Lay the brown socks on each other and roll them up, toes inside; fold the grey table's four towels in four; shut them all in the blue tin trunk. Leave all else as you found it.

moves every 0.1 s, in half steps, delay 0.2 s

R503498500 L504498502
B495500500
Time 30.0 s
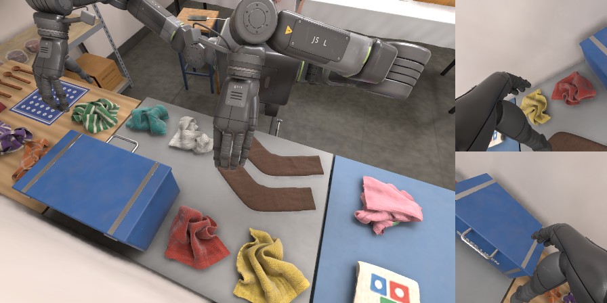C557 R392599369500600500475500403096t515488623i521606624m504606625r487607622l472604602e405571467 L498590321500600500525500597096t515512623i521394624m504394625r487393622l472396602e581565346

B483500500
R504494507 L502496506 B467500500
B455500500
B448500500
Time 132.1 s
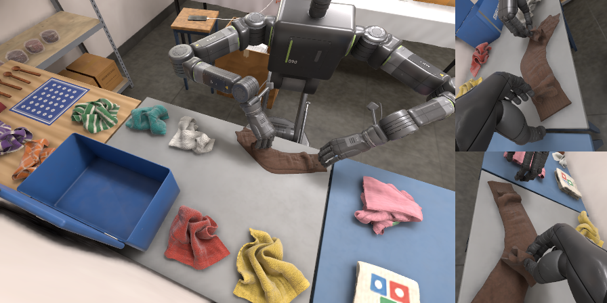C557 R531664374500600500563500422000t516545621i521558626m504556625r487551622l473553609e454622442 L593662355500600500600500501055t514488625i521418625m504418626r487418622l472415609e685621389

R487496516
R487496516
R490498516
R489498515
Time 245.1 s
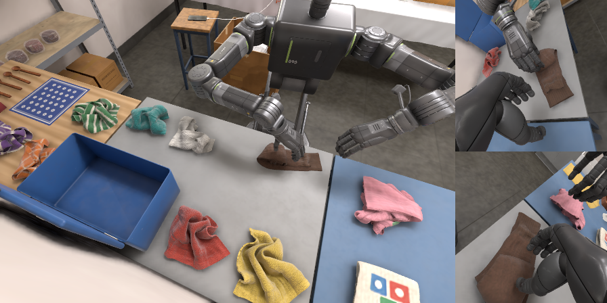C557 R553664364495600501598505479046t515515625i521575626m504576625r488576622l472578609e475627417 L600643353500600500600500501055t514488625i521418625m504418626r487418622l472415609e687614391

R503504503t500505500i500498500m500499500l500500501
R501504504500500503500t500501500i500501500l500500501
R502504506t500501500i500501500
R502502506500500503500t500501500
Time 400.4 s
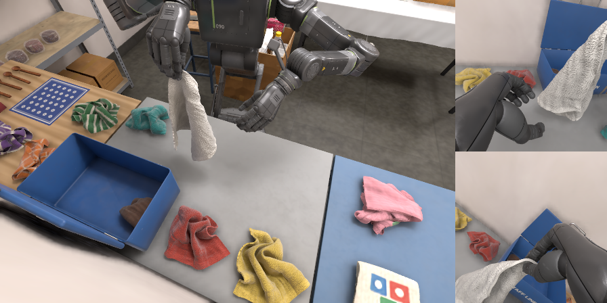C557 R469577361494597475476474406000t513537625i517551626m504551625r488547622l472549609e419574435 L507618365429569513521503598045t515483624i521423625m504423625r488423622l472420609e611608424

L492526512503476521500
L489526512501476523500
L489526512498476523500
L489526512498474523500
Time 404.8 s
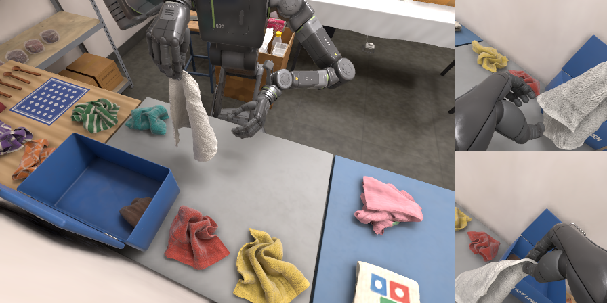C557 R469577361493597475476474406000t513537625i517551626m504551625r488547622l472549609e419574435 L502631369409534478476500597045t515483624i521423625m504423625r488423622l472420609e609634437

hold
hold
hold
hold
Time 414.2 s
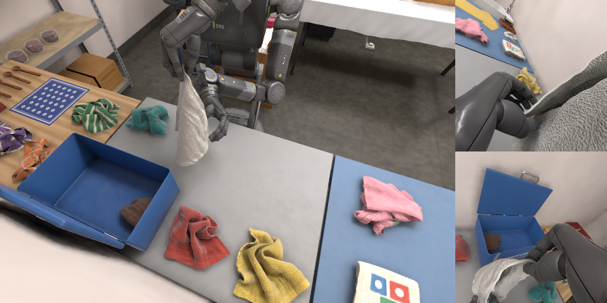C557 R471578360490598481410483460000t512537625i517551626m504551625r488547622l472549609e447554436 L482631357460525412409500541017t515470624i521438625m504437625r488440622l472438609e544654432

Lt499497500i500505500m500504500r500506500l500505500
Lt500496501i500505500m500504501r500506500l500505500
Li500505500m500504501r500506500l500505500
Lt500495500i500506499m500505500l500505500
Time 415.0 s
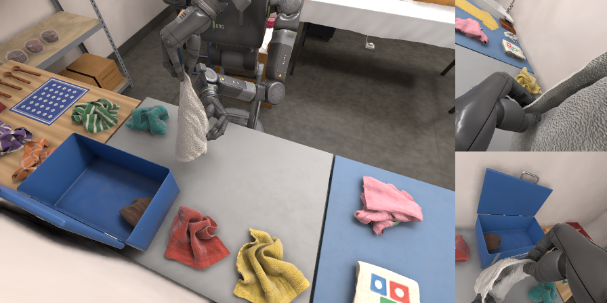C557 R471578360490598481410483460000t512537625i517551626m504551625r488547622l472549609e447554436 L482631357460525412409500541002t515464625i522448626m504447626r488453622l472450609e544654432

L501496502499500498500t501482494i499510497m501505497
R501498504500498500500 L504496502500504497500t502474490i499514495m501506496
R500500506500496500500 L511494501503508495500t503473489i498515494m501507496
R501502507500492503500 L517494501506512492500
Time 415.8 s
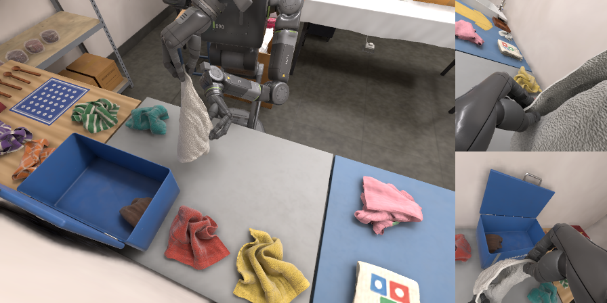C557 R471578361489597480412481456000t512537625i517551626m504551625r488547622l472549609e444554437 L484630357454530416413503549000t514464625i519448626m504449625r488453622l472451609e549654431

R499506508501484504500 L531490497513528484500
R501506510503484503500 L531492497511528482500
R501506510501484502500 L533490498511528482500
R502506511501484502500 L530490498511528482500
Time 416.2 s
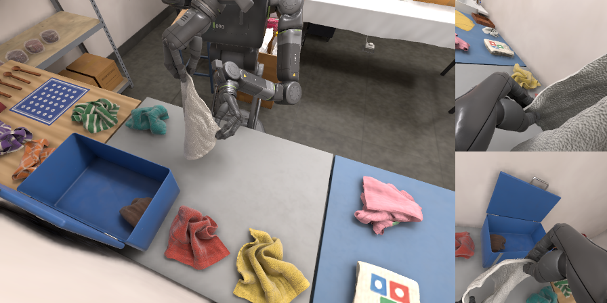C557 R472580362489597480418480446000t513537625i517551626m504551625r488547622l472549609e439554437 L490629356444542429424507565000t514464625i519448626m504449625r488453622l472451609e562652429

R501508510500484503500 L531488497510526481500e561466482
R502508511501484504500 L531486497509526479500
R502510511501486504500e485496505 L531482497509526479500
R502510511503486503500 L531482497506526479500
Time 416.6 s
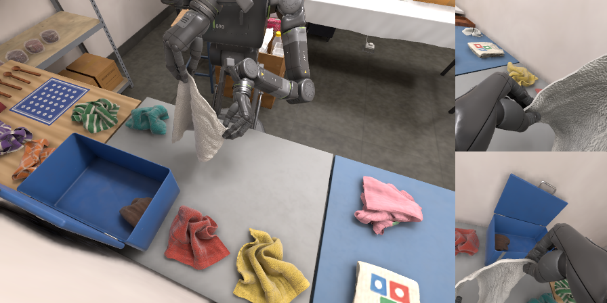C557 R472582364490597479426479436000t513537625i517551626m504551625r488547622l472549609e433555438 L497628356437556446441511580000t515464625i519449626m504449625r488453622l472451609e577645425

R502510511503484503500 L533480498505526478500
R503510513501484504500 L533480498502526477500
R503512513501484504500 L531480497502526477500
R503512513501484504500 L531482497503526476500
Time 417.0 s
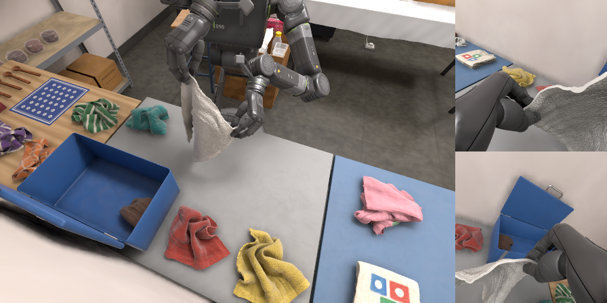C557 R473585365489597480434478428000t513537625i517551626m504551625r488547622l472549609e430554438 L504626356438568460458515590000t515464625i519449626m504449625r488453622l472451609e587637423

R502512511503484503500 L531480497505526478500
R503512513501484504500 L530480498505526478500
R503512513500484503500 L530478498502526477500
R503514513500484503500 L530478498499526477500
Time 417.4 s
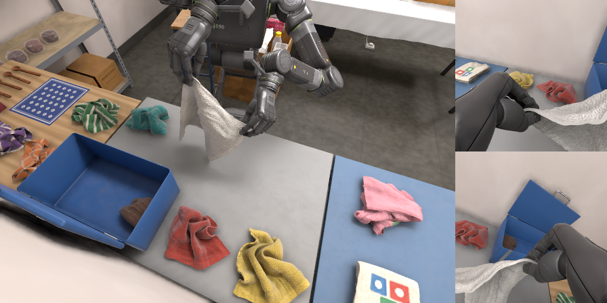C557 R474588367488597480443477421000t513537625i517551626m504551625r488547622l472549609e426556439 L511623355444578473478517596000t515464625i519449626m504449625r488453622l472451609e595629421

R506516513501484502500 L528478499499524477500
R506518513501486502500 L527478501496524477500
R507520515500486503500 L525476502493524477500e523462499
R509522516498484501500 L525474502493524477500
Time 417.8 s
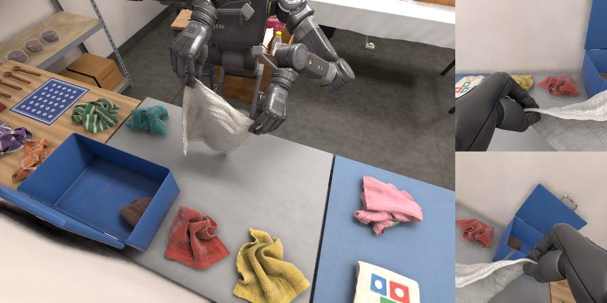C557 R475591369489597478451476416000t513538625i517551626m504551625r488547622l472549609e423557439 L517619355452586481496519598000t515464625i519449626m504449625r488453622l472451609e599623421

R509522516500484500500 L524472503492524478500
R509524516500484500500 L524472506489524478500
R510524515500484500500 L524472506488524476500
R510524515500486500500 L525472505489522478500
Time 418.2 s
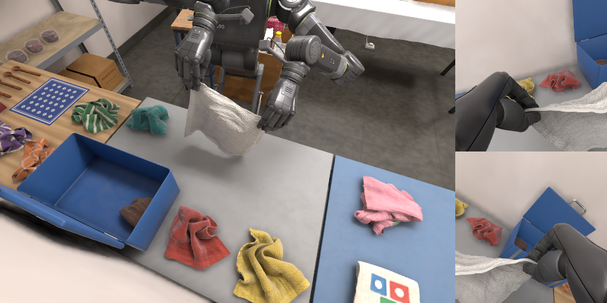C557 R477595372490597477461475411000t513538625i517551626m504551625r488547622l472549609e420559440 L523615355463592484516523596000t515464625i519449626m504449625r488453622l472451609e603616421

R510524515500486500500e489508502 L522472505489522478500
R512524516497486500500 L522472505489522478500
R510520515497486500500 L520474504490520479500
R506518513500488500500 L517480504491518484500
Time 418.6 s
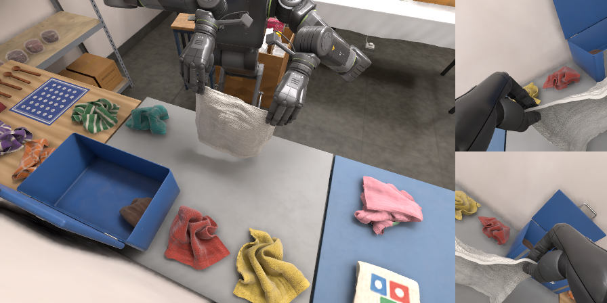C557 R480601374492597476471475408000t513538625i517551626m504551625r488547622l472549609e417562440 L528610355476595482535526590000t516464625i519448626m504449625r488453622l472451609e606612421

R503512510500492500500 L512484505495514488500
R504508507500494500500 L508488503496508493500
L505492503496504495500
L500496503
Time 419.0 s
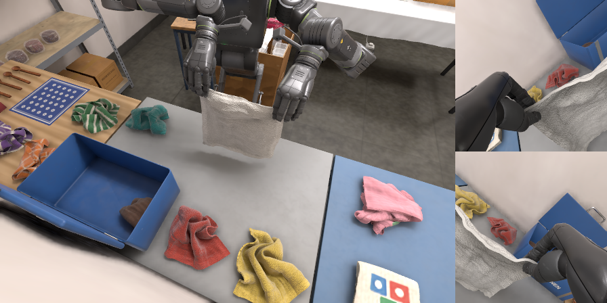C557 R482605376494597475479474406000t513538625i517551626m504551625r488547622l472549609e415564440 L533606356485597479550526583000t516464625i519448626m504449625r488453622l472451609e608608421

R497498503
hold
hold
hold
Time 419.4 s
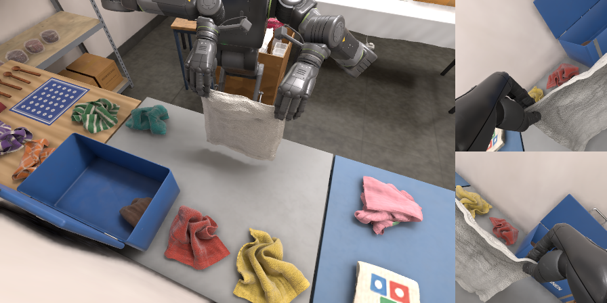C557 R482606377494597475480474406000t513538625i517551626m504551625r488547622l472549609e415564440 L533606356486596478551526582000t516464625i519448626m504449625r488453622l472451609e608608422

hold
L498496504
hold
hold
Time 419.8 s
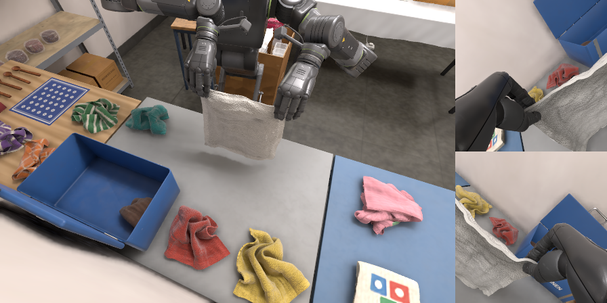C557 R482606377494597475479474406000t513538625i517551626m504551625r488547622l472549609e415564440 L533606355486596478551526582000t516464625i519448626m504449625r488453622l472451609e608608422

hold
hold
hold
hold
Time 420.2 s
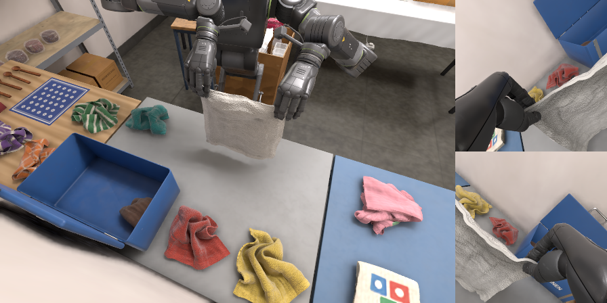C557 R482606377494597475479474406000t513538625i517551626m504551625r488547622l472549609e415564440 L533606356486596478551526582000t516464625i519448626m504449625r488453622l472451609e608608422

hold
hold
hold
hold
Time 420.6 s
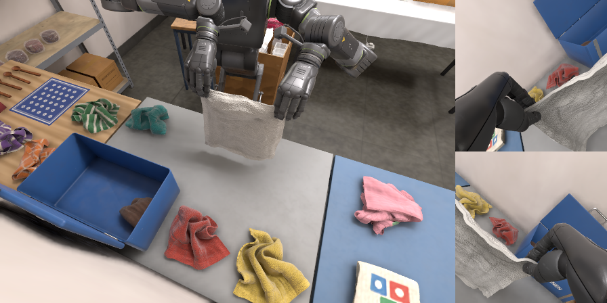C557 R482606377494597475479474406000t513538625i517551626m504551625r488547622l472549609e415564440 L533606356486596478551526582000t516464625i519448626m504449625r488453622l472451609e608608422

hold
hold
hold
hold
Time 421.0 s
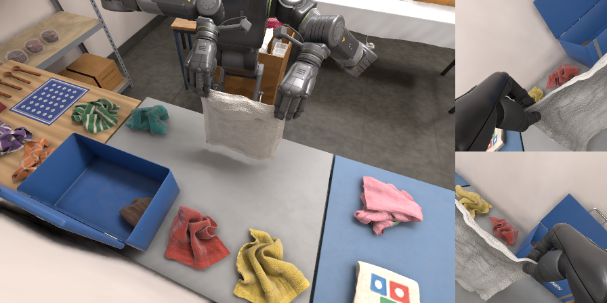C557 R482606377494597475479474406000t513538625i517551626m504551625r488547622l472549609e415564440 L533606356486596478551526582000t516464625i519448626m504449625r488453622l472451609e608608422

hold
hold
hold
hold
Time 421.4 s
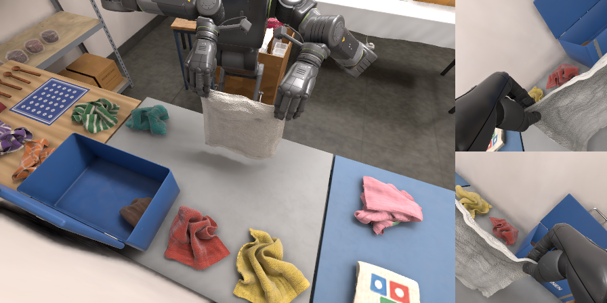C557 R482606377494597475479474406000t513538625i517551626m504551625r488547622l472549609e415564440 L533606356486596478551526582000t516464625i519448626m504449625r488453622l472451609e608608422

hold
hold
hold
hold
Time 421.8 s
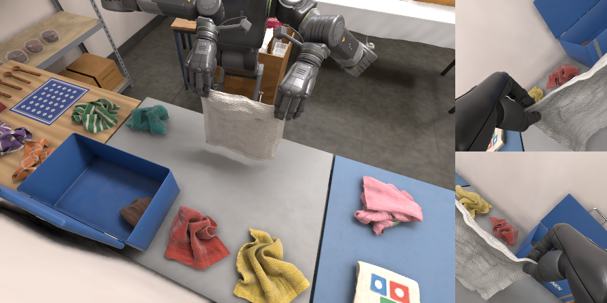C557 R482606377494597475479474406000t513538625i517551626m504551625r488547622l472549609e415564440 L533606356486596478551526582000t516464625i519448626m504449625r488453622l472451609e608608422

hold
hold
R498502501 L498500501
R497504500 L499504498
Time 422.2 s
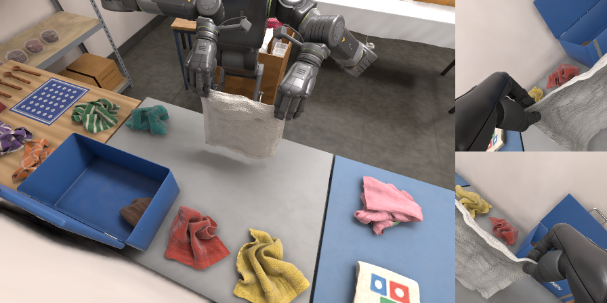C557 R482606377494597475479474406000t513538625i517551626m504551625r488547622l472549609e415564440 L533606356486596478551526582000t516464625i519448626m504449625r488453622l472451609e608608422

R496510495 L498510494
R495514491 L497514490
R492520488 L497518487
R493522485 L497522481502500499500
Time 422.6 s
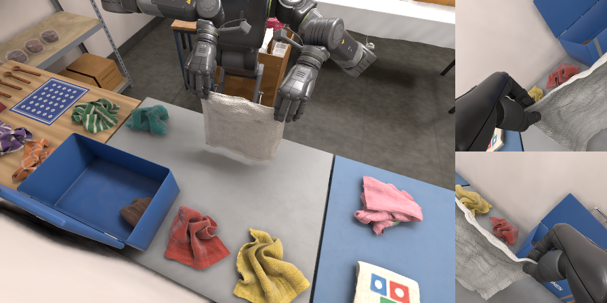C557 R482607376494597475479474406000t513538625i517551626m504551625r488547622l472549609e415565440 L533607355486596478551526582000t516464625i519448626m504449625r488453622l472451609e608608422

R491524481502500499500 L497524479
R492526478 L496524477502500499500
R490524477504500499500 L495522475503500497500
R492522475506500498500e508510493 L493520474505500496500
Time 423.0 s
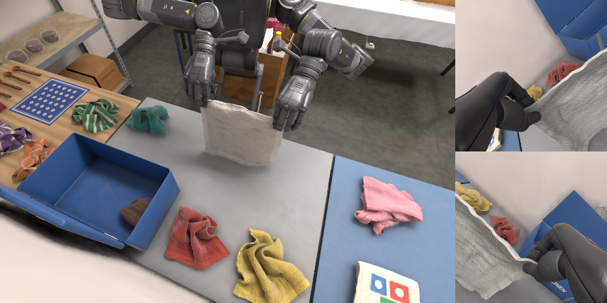C557 R480612372495597476479475405000t513538625i517551626m504551625r488547622l472549609e414568438 L533612350487597479551525582000t516464625i519448626m504449625r488453622l472451609e607610421

R492518472506500498500 L492518472505500496500
R492518472507500499500 L492518472505500496500
R491520474507500499500 L492520472506500495500
R489520472506500498500 L489518472506500495500
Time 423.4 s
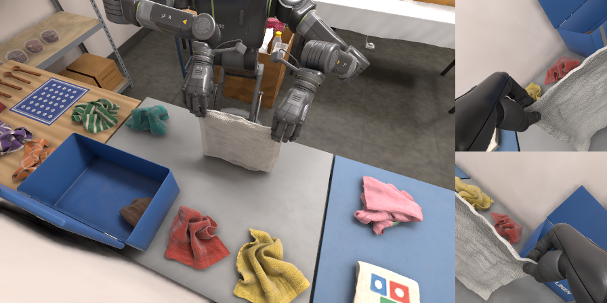C557 R479617366496598479479479405000t513538625i517551626m504551625r488547622l472549609e415571437 L532617344489598482552521583000t516464625i519448626m504449625r488453622l472451609e603611419

R489520472506500498500 L489518472505500496500
R488520474506500498500 L488518474505500496500
R488520474504500499500 L489520475505500496500
R486520475504500499500 L488520474505500496500
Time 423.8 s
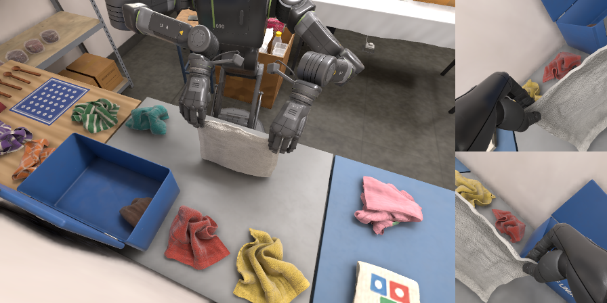C557 R477622360497599485479484404000t513538625i517551626m504551625r488547622l472549609e417574436 L530622338492599486553516583000t516464625i519448626m504449625r488453622l472451609e598611415

R486522475504500499500 L486520475503500497500
R486520475504500499500 L486520475503500497500
R486520475504500499500 L486522475505500496500
R488520476506500498500 L489520475505500496500
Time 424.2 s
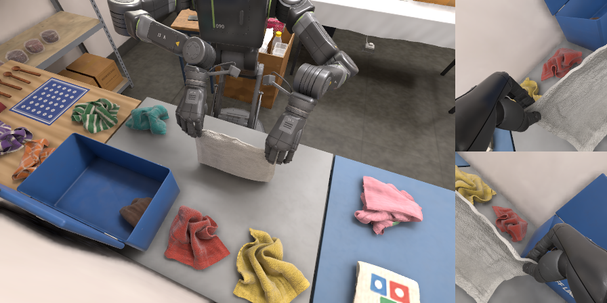C557 R475627354498599488479488403000t513538625i517551626m504551625r488547622l472549609e419578434 L528627333494599490553512584000t516464625i519448626m504449625r488453622l472451609e592612412

R486522475504500499500 L488520476503500497500
R486522475504500499500e518508493 L488520476503500497500
R488524476506500500500e520510493 L488522476503498497500
R488520476504500499500 L488522476505500496500
